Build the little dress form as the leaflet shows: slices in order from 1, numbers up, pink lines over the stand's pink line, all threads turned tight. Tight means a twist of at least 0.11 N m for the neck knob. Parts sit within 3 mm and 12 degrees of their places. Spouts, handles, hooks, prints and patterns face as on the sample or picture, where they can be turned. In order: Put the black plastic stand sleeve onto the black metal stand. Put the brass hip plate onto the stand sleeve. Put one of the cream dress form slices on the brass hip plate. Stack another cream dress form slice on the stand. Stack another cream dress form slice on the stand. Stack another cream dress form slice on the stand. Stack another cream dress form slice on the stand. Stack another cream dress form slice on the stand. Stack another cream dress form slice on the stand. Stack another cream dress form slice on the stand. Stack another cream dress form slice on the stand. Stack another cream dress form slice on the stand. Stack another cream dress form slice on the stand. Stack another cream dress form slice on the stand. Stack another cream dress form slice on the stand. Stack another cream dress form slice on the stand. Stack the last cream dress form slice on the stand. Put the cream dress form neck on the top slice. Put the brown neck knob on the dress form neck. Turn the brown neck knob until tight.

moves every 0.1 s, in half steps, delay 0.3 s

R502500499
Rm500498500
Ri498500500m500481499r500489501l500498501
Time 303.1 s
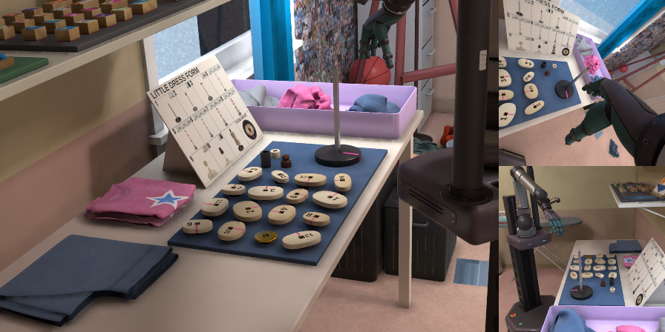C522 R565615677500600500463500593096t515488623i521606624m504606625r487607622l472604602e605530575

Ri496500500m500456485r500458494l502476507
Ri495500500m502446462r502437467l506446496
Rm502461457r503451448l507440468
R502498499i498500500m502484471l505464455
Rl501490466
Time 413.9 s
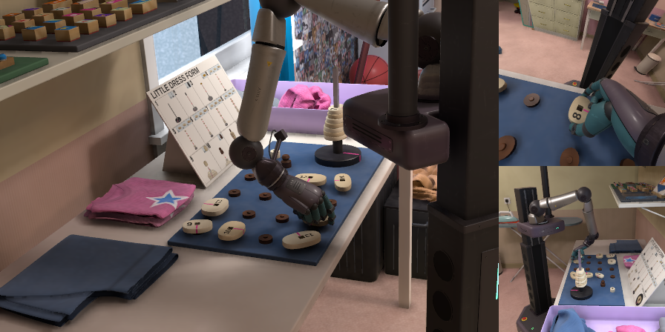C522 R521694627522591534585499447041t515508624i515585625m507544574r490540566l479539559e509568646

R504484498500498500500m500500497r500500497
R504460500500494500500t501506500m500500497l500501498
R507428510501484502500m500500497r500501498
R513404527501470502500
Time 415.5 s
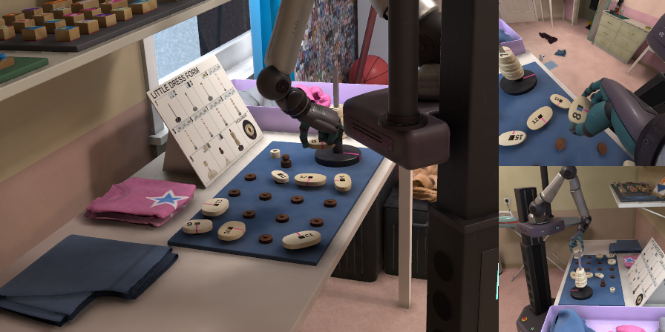C522 R530656662495592540599500512040t515509625i515584625m507544567r490541560l479540554e537527644

R537424611500448500500t499506499i501494500r500501499l500501499
R539424610502448499500
R537424611502448499500
R537424611502448499500
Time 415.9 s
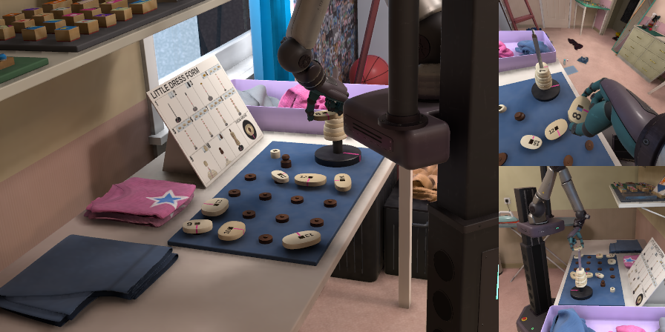C522 R534644680484592537592500539040t515509625i515584625m507544567r490541560l479540554e553516640

R538424613502448499500
R538428615503448501500
R538438619501448502500
R538450623501448502500
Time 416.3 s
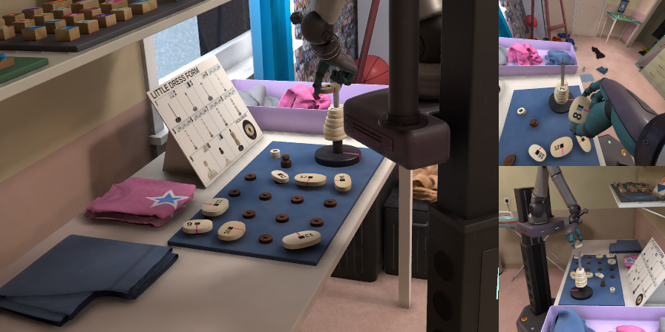C522 R538633698474592531577500564040t514510624i515584625m507544567r490542559l478541553e567509633

R537470617502454499500t501506500
R531494598502464499500
R522508569502476499500
hold
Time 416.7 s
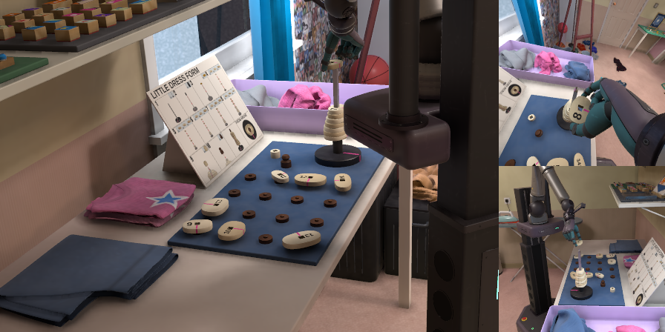C522 R543623717466591522555501583040t514510624i515584625m507544567r490542559l478541553e574508633

R505504515
hold
hold
hold
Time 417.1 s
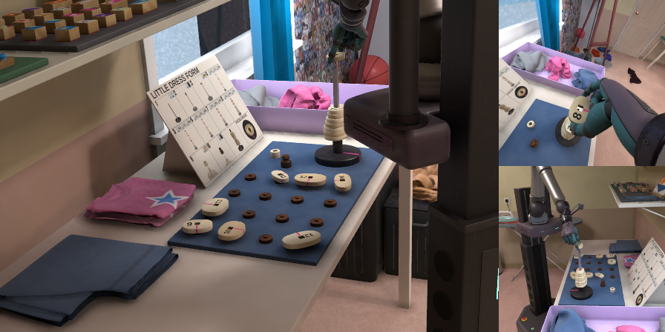C522 R546624728464592518544500590040t515510624i515584625m507544567r490542559l478541553e575510639

R502510499500502500500
R502522499
R502532499
R501538497501502502500t502506500i500494500
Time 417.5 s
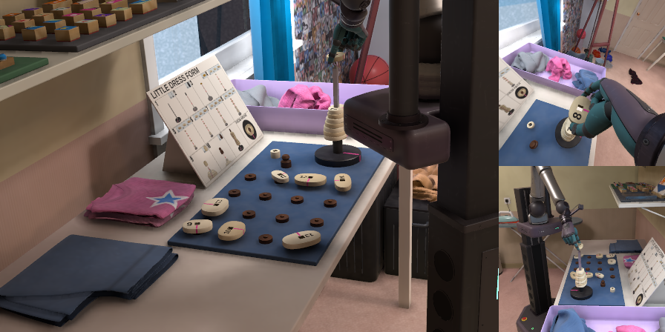C522 R546624728464592518544500590040t515510624i515584625m507544567r490542559l478541553e575511639

R501548497
R501558497
R502582499
R502602499500500500500
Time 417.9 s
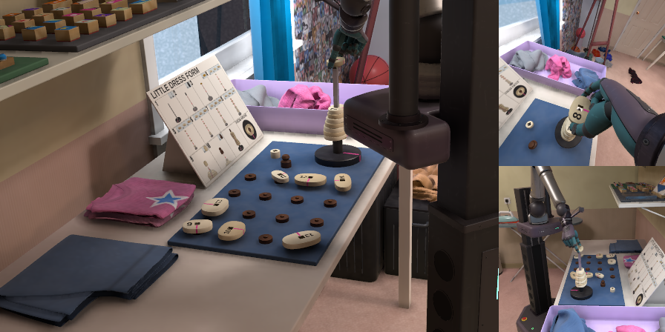C522 R546629728464592518545500590040t516510624i515584625m507544567r490542559l478541553e577513645

R502614499
R501612497
R501590497
R501564497t499506500i500495500
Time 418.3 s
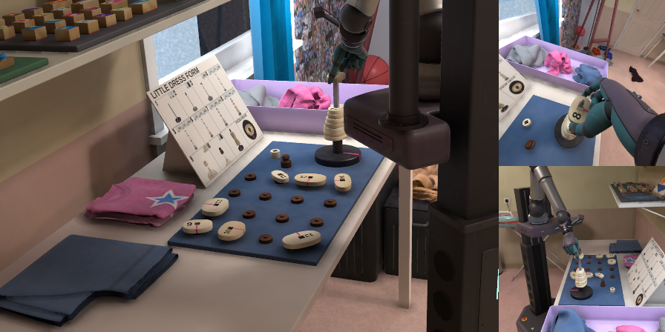C522 R546643728464592518545500589040t516509624i515584625m507544567r490542559l478541553e580522658

R501536497
hold
hold
hold
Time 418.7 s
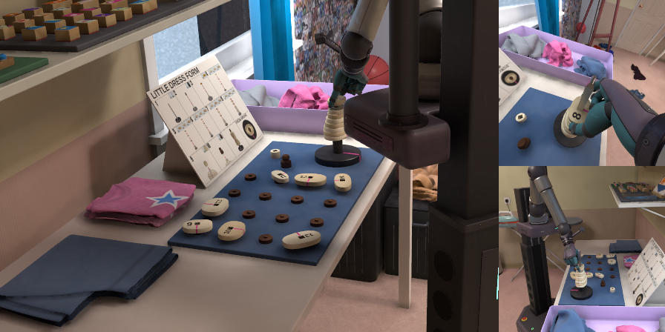C522 R546657728464591518545500589040t516509624i515584625m507544567r490542559l478541553e583531668

hold
R502498499t500503500i500497500
R505494497t499500500i500499500
R523484487t500498500i500502500
R541478470t500496500i500504500
R547490440t500494500i500506500m500500502r500499502l500499501e546482481
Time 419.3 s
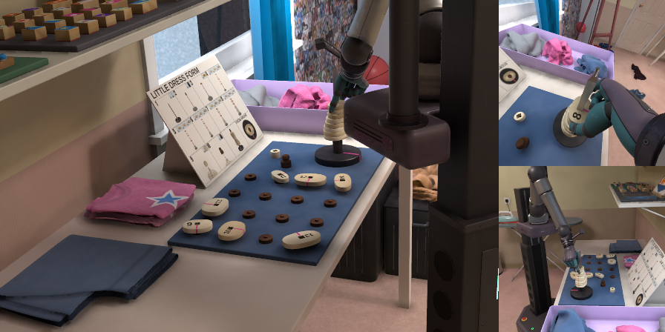C522 R546658728464591518545500589040t515509624i515585625m507544567r490542559l478541553e583532669

R538512416m500500505r500500502l501498503e546498494
R508536399500496500500t500498500i500502500m500500506r500500502e528522518
R473550396500494500500r500500502l501499503e504540536
R437550395500490500500m499500503r500500502l500500502e473548546
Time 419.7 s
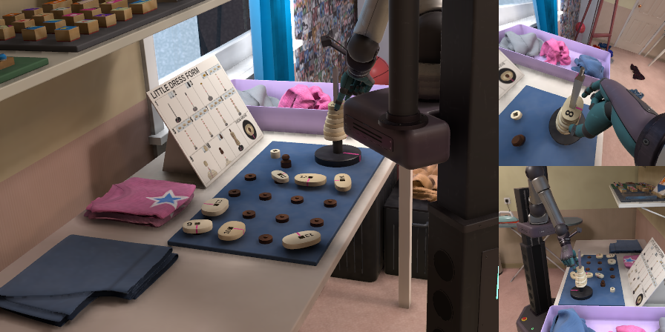C522 R552656723464591518545500589048t515504624i515590625m507544568r490541560l478540554e588529666

R412546398498488501500r500500502l500500502
R398538400500486500500m500500501r500500502l500500502
R391534401500486500500
R388532403500486500500r500499501l500500501
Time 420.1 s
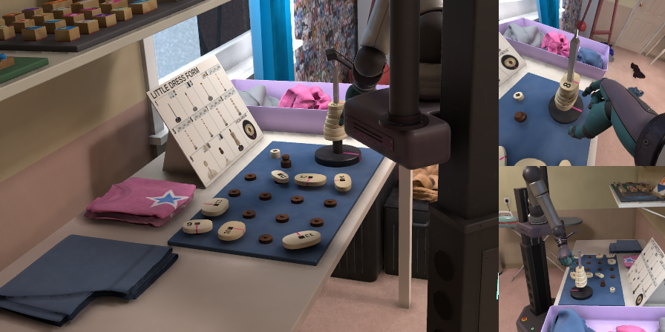C522 R548663707463591517542500591049t515503624i515591625m506544574r490541563l479539557e586536672

R385530406500486500500r500499501
R383528407500484500500e396558518
R384526409500484500500r500500501
R384526409500486500500
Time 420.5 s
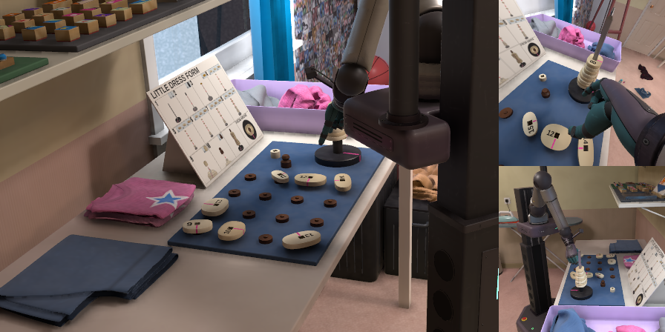C522 R531669691462591514535500594049t515503624i515591625m506544574r490541565l479539559e571545677

R383526407498486501500
R383528407498486501500
R385528406500486500500
R386526408500486500500e395558470
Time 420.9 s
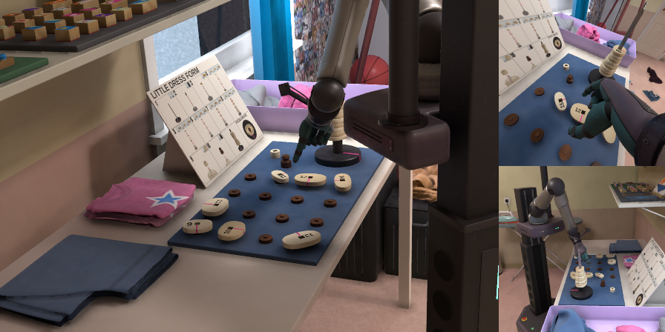C522 R512673676461592511527500596049t515503624i515591625m506544574r490541566l479539559e553554677

R384526409501486502500e402558466
R384526409501486502500
R384526409499486503500
R386526408500486500500
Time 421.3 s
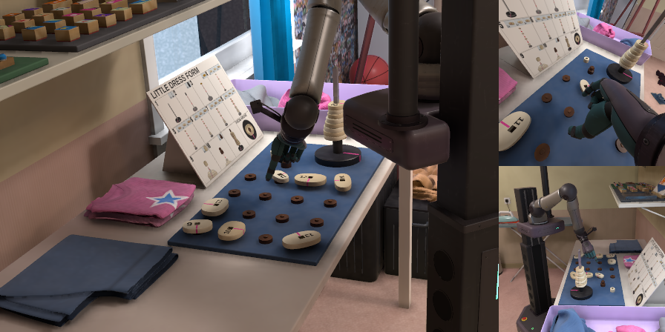C522 R493678661461592508519500598049t515503624i515591625m506544574r490541566l479539559e536563672

R386526408500484500500
R385526406500484500500
R387524410498486501500
R403522420498488501500e441546441
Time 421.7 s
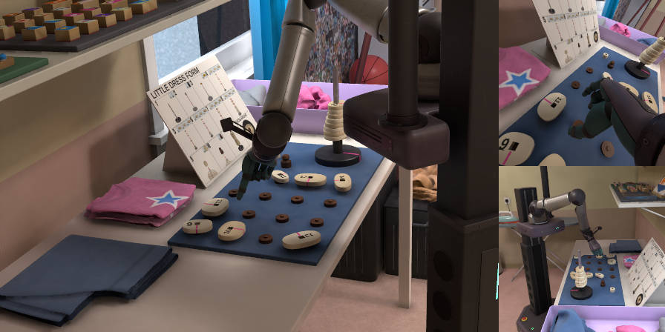C522 R475682646460591505512500599049t515503624i515591625m506544574r490541566l479539559e522571663

R421516436500490500500e455538452
R452510459
hold
R492500493
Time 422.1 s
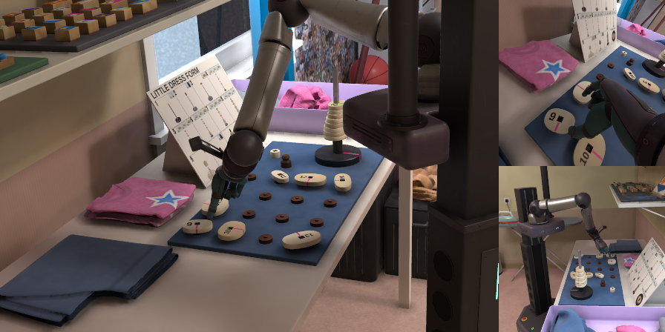C522 R457687631460592501504500600049t515503624i515591625m506544574r490541566l479539559e511578653

hold
hold
hold
R503516501t500506500i500495500
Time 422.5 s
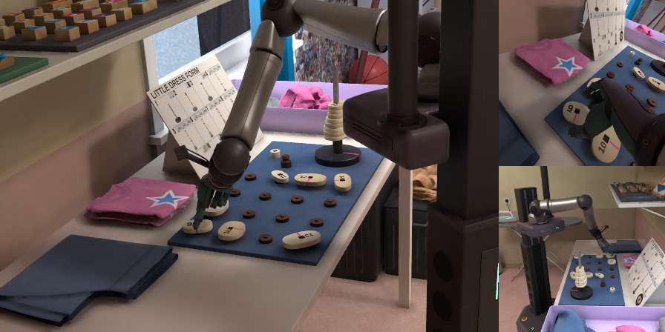C522 R453688628460592501502500600049t515503624i515591625m506544574r490541566l479539559e510580651

R503532501
R503538501t500506500i500495500
R502532499t500505500i500495500
R502518499t500505500i500495500
Rt500504500i500495500
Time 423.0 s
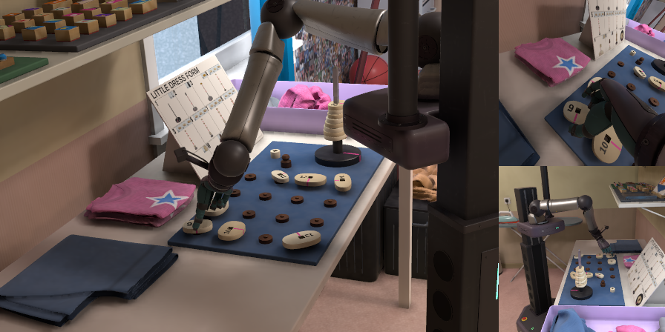C522 R453691628460592501502500600042t515508624i515586625m506544574r490541566l479539559e509583651

Rt500503500i500495500
Rt500503500i500495500
Rt500503500i500495500
Rt500504500i500498500
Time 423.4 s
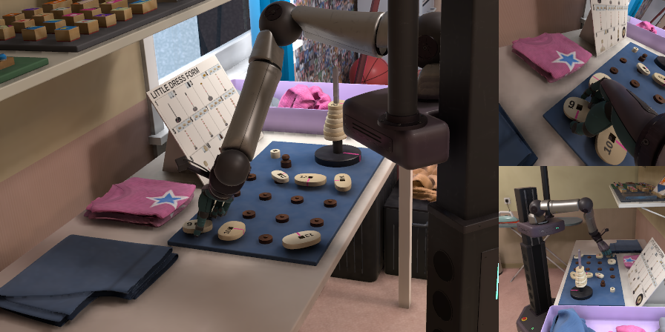C522 R453694628460592501502500600034t515513624i515580625m506544574r490541566l479539559e509585650

Rt500503500i500497500
Rt501506499i501494499m500500497r500500497l500500498
Ri501493499l501500497
Rt500507499i501492499m500500497r500500497
R503488501t500507500m500500497r500500497l501501497
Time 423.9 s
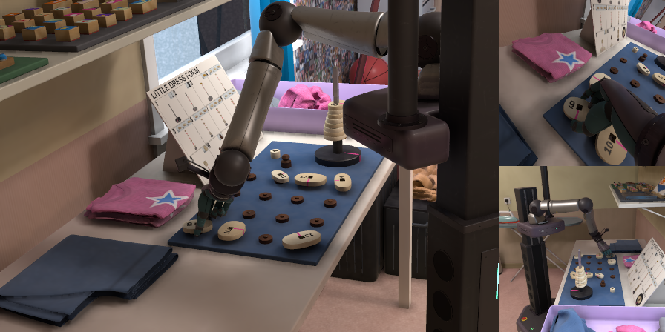C522 R453694628460592501502500600030t515515624i515577625m506544573r490541565l479539559e509585650

R504468503501498502500m500500497
R517444516501492502500m500500497r500500497l500500498
R538426539500482500500m500500497r499501498l500501498
R563420563500474500500
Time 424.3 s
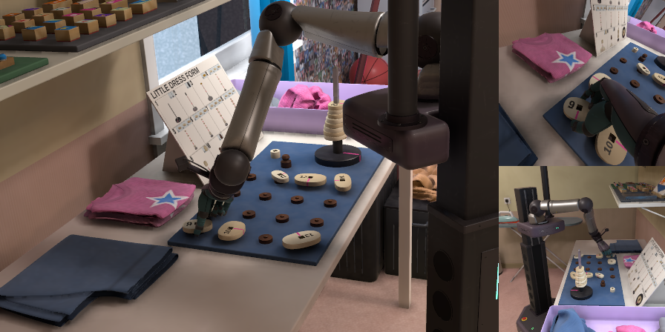C522 R453693628460592501502500600030t515515624i515576625m506544569r491541561l479540555e509583651

R578420581500470500500
R587426587500468500500e613398575
R589428591500466500500e628398570
R591432590500466500500
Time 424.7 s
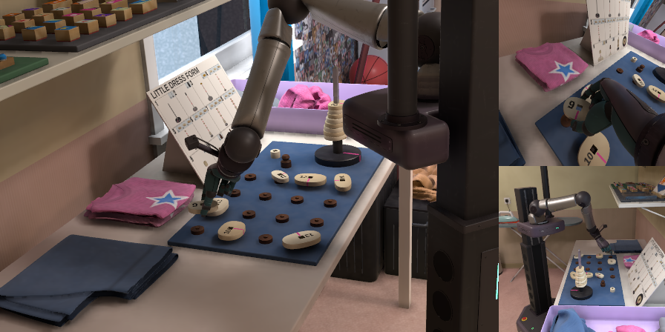C522 R460681636460591496490500600030t515515625i515576625m506544566r490541559l479541553e518569659

R592432592500466500500
R594432591500466500500
R594432591500466500500
R594432591500466500500
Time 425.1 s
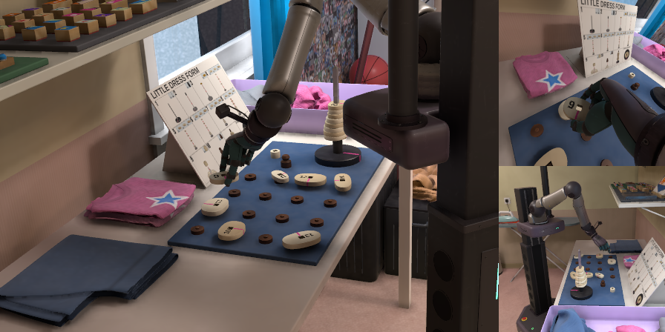C522 R473670651461591489472500596030t515515625i515576625m506544566r490541559l479541553e539553670

R594432591500466500500
R592432592500466500500e665436484
R592432592500466500500e666452477
R592432592500466500500e665468475
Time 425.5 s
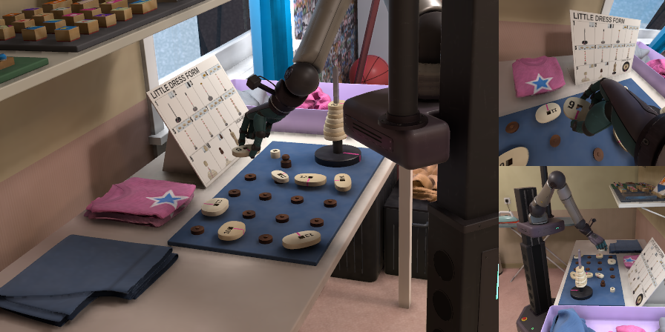C522 R487659666463591482455500589030t515515625i515576625m506544566r490541559l479541553e563539672

R592432592500466500500e662484473
R592432592499468498500
R592432592499468498500
R594432591500466500500e636528474
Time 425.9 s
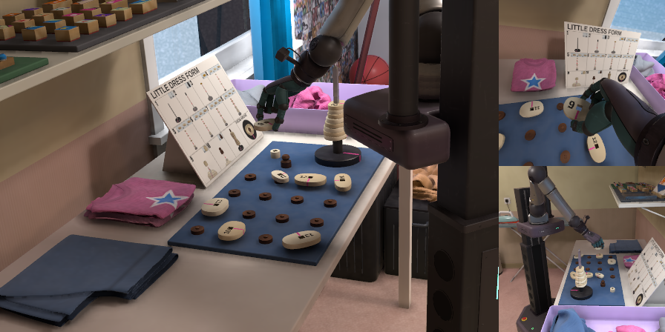C522 R501648680468591475439500579030t515515625i515576625m506544566r490541559l479541553e589532668

R594432591500466500500e620536477
R592432592498466501500
R589432591498466501500
R589434591498468501500
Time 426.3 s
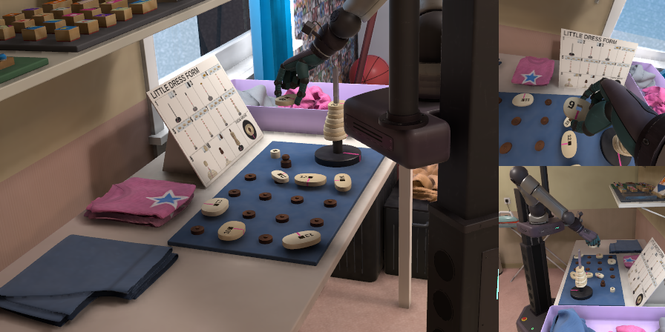C522 R515638696473592470425500566030t515515625i515576625m506544566r490541559l479541553e612535664

R591436590500472500500
R594446593500480500500
R597458594
R589480586
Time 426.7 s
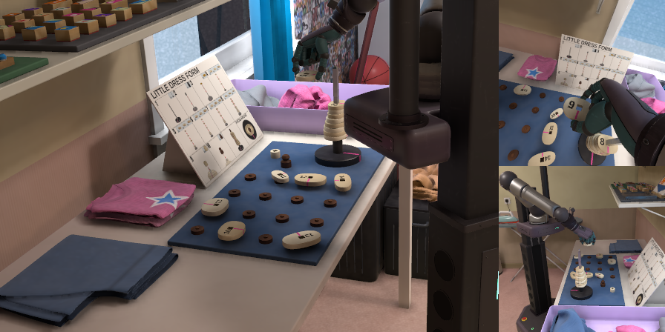C522 R529627711479591465415500552030t515515625i515576625m506544566r490541559l479541553e623541663

R573500572
R551512547
R527510525
hold
